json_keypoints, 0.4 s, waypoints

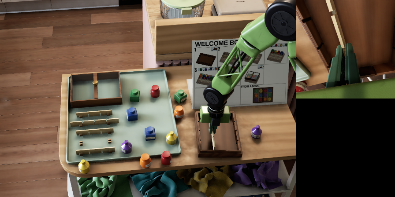R 654 -86 36, 0 0 -100, -88 -48 0, 3. Base. Camera 333 1046 1436, 33 -61 -72, -88 -48 0
{"arm": {"points": [653.9, -85.3, 155.7, 664.2, -80.1, 35.7, 644.0, -91.1, 35.7]}, "base": [0.0, 0.0, 0.000]}

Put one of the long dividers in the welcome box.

{"arm": {"points": [654.0, -85.2, 146.7, 663.0, -80.8, 26.7, 645.4, -90.3, 26.7]}, "base": [0.1, 0.1, 0.000]}
